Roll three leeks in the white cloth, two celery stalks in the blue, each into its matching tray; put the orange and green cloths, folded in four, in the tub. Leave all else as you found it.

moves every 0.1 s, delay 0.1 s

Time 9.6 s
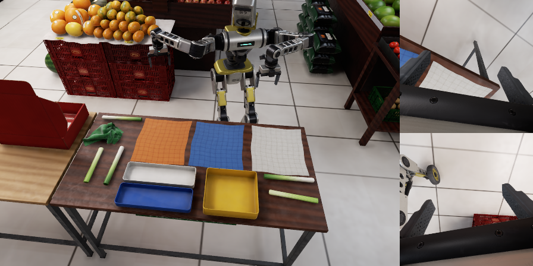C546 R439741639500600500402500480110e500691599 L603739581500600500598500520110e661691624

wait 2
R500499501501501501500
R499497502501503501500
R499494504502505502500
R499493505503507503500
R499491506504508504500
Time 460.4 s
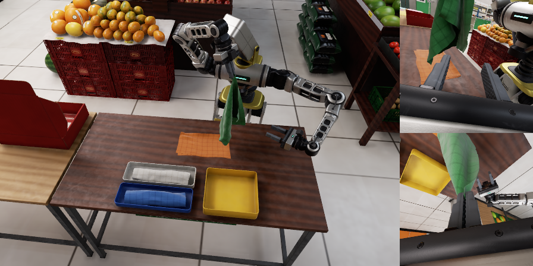C546 R541674507532592477569494572002e483654571 L591740488417500556556500583052e673714514

hold
hold
hold
hold
hold
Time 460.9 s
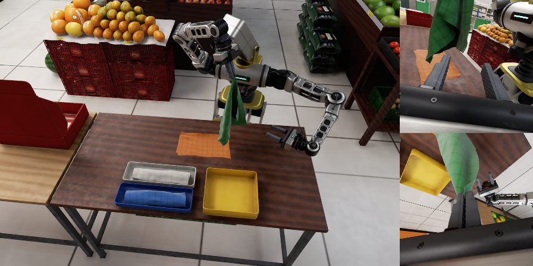C546 R541674507532592477569494572002e483654571 L591740488417500556556500583052e673714514

hold
hold
hold
hold
hold
L500500501499499500497
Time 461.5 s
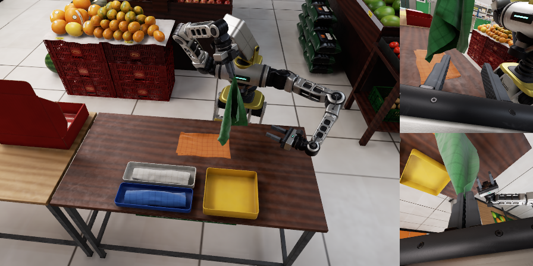C546 R541674507532592477569494572002e483654571 L591740488417500556556500583052e673714514

L496500504497497499500
L490501509495495498500
L485502514493493497497
L483503516491491496495
L482503517490490496500
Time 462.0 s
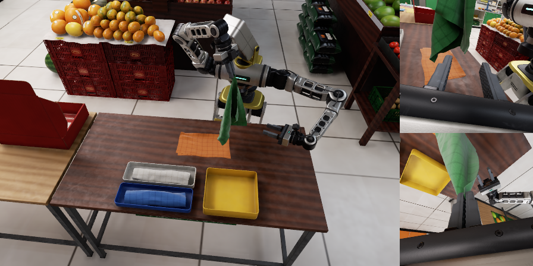C546 R541674507532592478569494572002e483654571 L585741494412510546547507588044e678715521

L482503517490490496500
L483502516491491497500
L485502514493492497496
L489502510494494498500
L493501507496496499500
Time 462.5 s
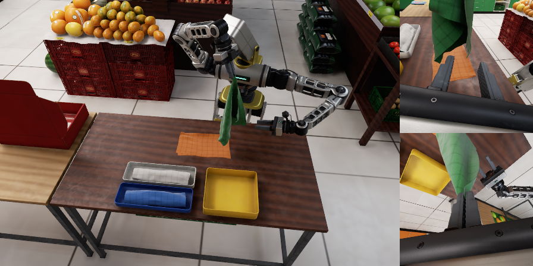C546 R541674507532592477569494572002e483654571 L576742502407521529533519592040e683716529

L496500504498498499500
hold
hold
hold
L496502502
L490503503500500500497
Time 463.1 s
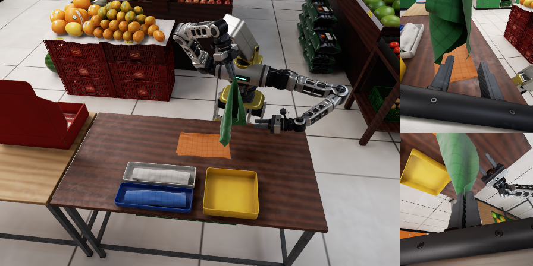C546 R541674507532592477569494572002e483654571 L575742503406522527532521593040e683716529

L485505505
L483506506
L482506506
L482505506
L483505505e491495487
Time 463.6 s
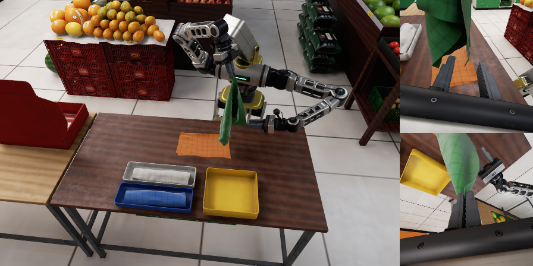C546 R541674507532592477569494572002e483654571 L566745506406522527532521593037e679715522

L486505505500499500497
L489503504
L492502503
L496502501
L499501500
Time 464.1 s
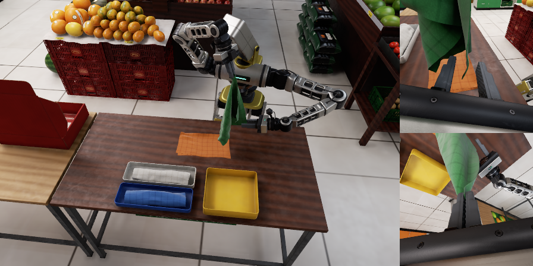C546 R541674507532592477569494572002e483654571 L560747508406522527531521593034e676714517

hold
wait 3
L500500500500500500483
hold
hold
hold
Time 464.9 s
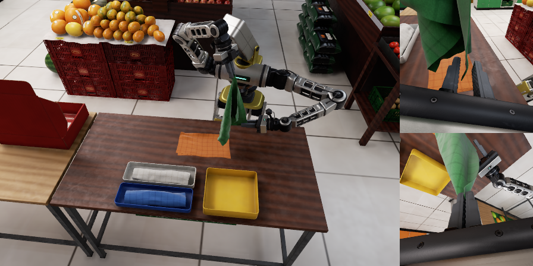C546 R541674507532592477569494572002e483654571 L559747508406522526531521593016e676714517

L500500500500500500483
hold
hold
hold
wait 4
R500504502501503499500 L508500498500500497500
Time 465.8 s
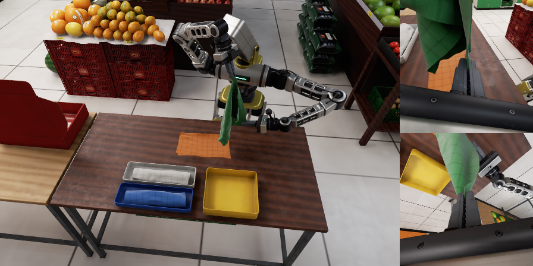C546 R541674507532592477569494572002e483654571 L559747508406522526531521593002e676714517

R500508503502506497500e495500507 L516499496499500493500
R500511505503508494500e491501509 L523497495498499489500
R500513506505510493500 L528496494497499487500
R499513506505511493500 L530495493497499486500
R499513505505512493500 L531495492498499486500
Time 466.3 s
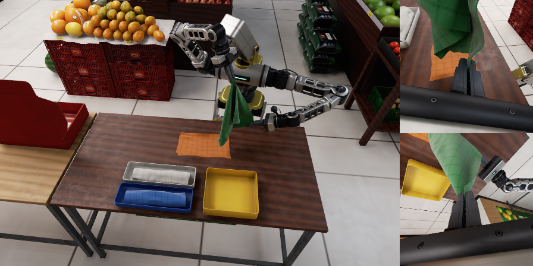C546 R541679510537590478577484561002e479655574 L571746505411539524533518593002e681714525

R499513506505511493500 L531493491498499486500
R500513506505511493500 L532490491498499486500
R500513505505511493500 L532486491498499486500
R499513505504510494500 L531484491498500487500
R499513505504510494500 L529481491498500487500
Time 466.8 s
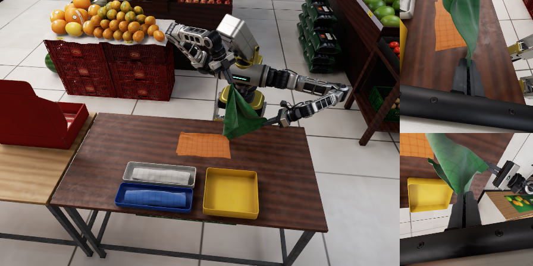C546 R541687513544587477586467540002e472657579 L590739500425563519535513593002e686717535

R499513506505511493500 L527479492498499486500
R499513506505511493500 L525476493498499486500
R499513505505511493500 L523474493498500486500
R500513505505511494500 L520471494498500486500
R500514506505511494500e489507506 L517470495497500486500
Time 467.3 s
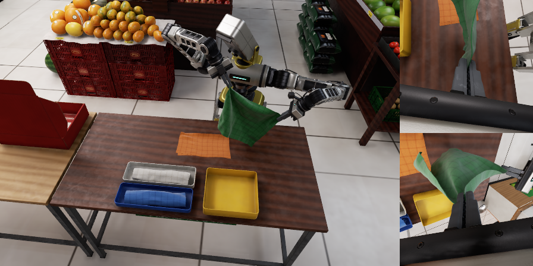C546 R540695516550583475587453518002e467659584 L603726496443581515535507593002e684711531

R499514506504511493500e487508506 L512471497497500486500
R499514505504511493500e489507508 L508473498498499486500
R499513506505511493500e490508507 L505475499498499486500
R500513506505511493500e489510505 L504477500498499486500e486472489
R499512505504511494500e491507505 L502480501498499487500
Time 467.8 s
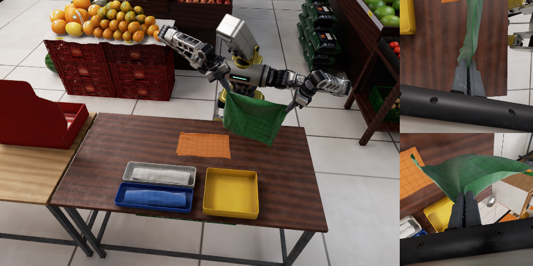C546 R540702519555578471581441495002e460664587 L608712495467594510535502594002e678698523

R499511504504509495500e494504507 L501483501498500489500
R500508503503507496500 L501487501498500492500
R500506502502505497500 L501491501499500494500
R500503502
hold
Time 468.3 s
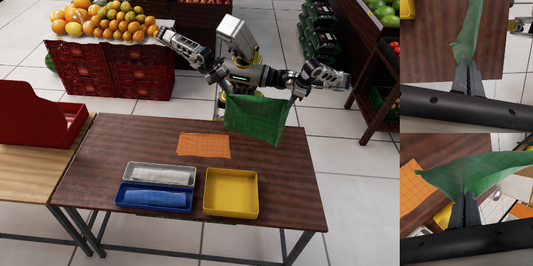C546 R540706520557576468575437483002e459665590 L609705495480598507535500594002e673690521

L500500500
hold
hold
hold
B500500506
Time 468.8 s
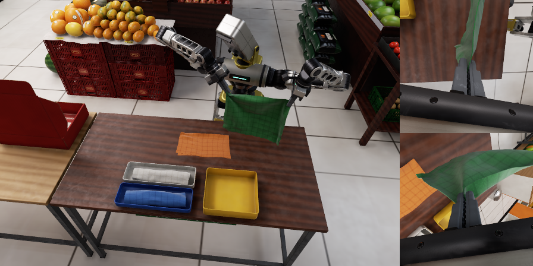C546 R540706521557576468576437483002e459665590 L609705495480598507535500594002e673690521

B500500520
L501500500 B500500538
L502500500500499500500 B500500552
R501500500 B500500558
B500500555
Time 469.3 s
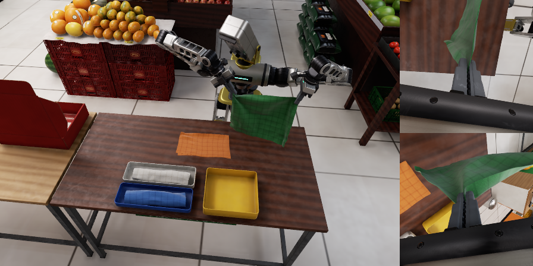C546 R551706517561576477577437495002e460665573 L623705502479598504519500598002e683690537

B500500545
R500500500500500499500 B500500529
L499500500
R498500500
hold
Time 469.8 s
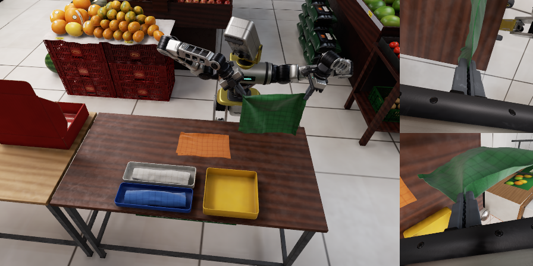C546 R558706516563576483577436502002e462666563 L631705508479598502510500599002e687690548

R500500500
L500500500
hold
hold
hold
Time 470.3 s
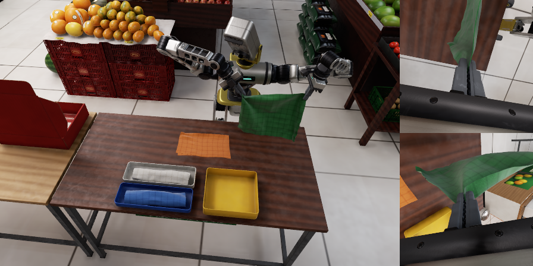C546 R558706516563576483577436502002e462666563 L631705508479598502510500599002e687690548

hold
hold
hold
hold
hold
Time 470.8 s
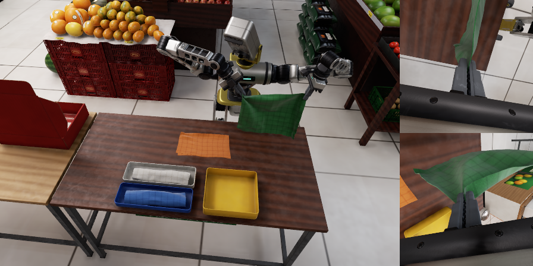C546 R558706516563576483577436502002e462666563 L631705508479598502510500599002e687690548

hold
hold
hold
hold
hold
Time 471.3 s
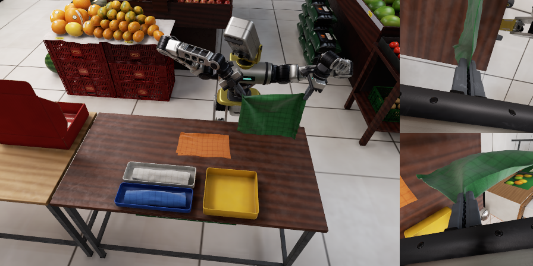C546 R558706516563576483577436502002e462666563 L631705508479598502510500599002e687690548

hold
hold
hold
hold
hold
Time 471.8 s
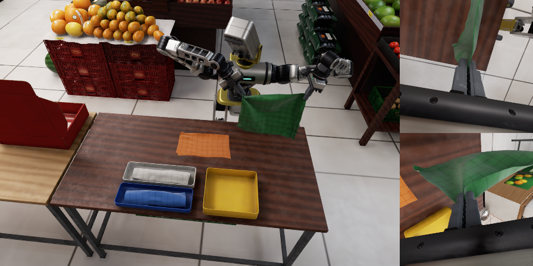C546 R558706516563576483577436502002e462666563 L631705508479598502510500599002e687690548

hold
hold
hold
hold
hold
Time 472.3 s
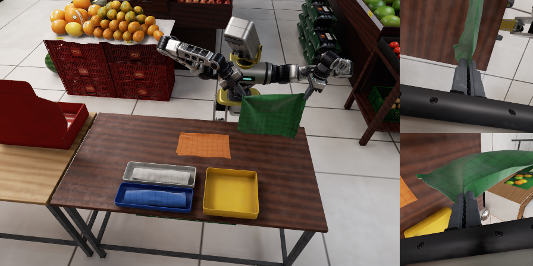C546 R558706516563576483577436502002e462666563 L631705508479598502510500599002e687690548

hold
hold
hold
hold
hold
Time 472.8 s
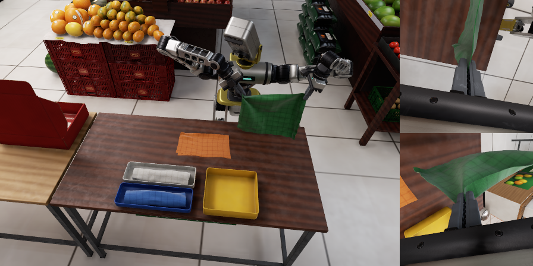C546 R558706516563576483577436502002e462666563 L631705508479598502510500599002e687690548

hold
hold
hold
hold
R501505504e497504498 L502504504
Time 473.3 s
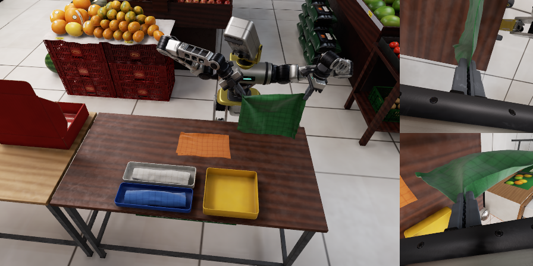C546 R558706516563576483577436502002e462666563 L631705508479598502510500599002e687690548

R502510508e495507496 L504509508
R503514510 L505514510499500500500
R504518511 L505518511
R503522509 L506520509499500500500
R502523506 L505521506499500500500
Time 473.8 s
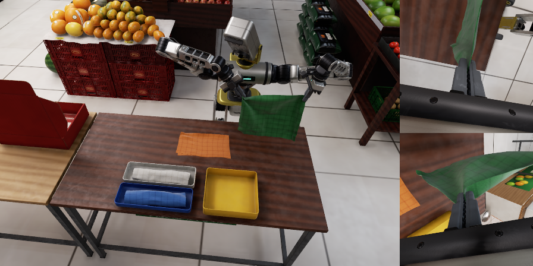C546 R560715521563576482577436502002e461668562 L634713513479598501510502599002e691698553

R502523504501501500500 L503522504499500500500
R501523501 L502522501499500500500
R500522495 L501521496499500500500
R499520490 L500520490
R498518486 L499518485
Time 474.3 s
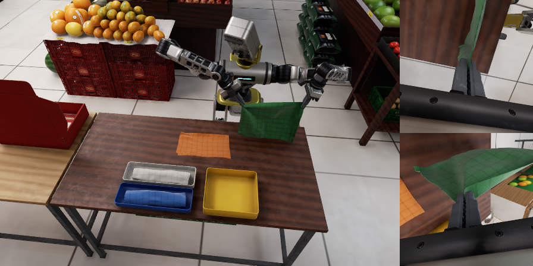C546 R560727519563576483577436501002e462668559 L635725512479598499511503599002e694704555

R497516483 L498516483
R497514481 L498514481
R498512479501500500500 L498511479501500500500
R498510479 L498510479
R497509478501500500500 L497509479e494491489
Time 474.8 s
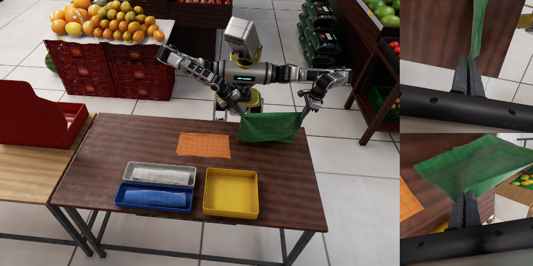C546 R559735509563576484577436500002e463673550 L633733501479598501511502599002e692703550

R497508478 L497508478500499500500
R498508479501500500500 L498508478
R498509479 L498509478501500500500
R497509479 L498509479
R497510479 L498511479
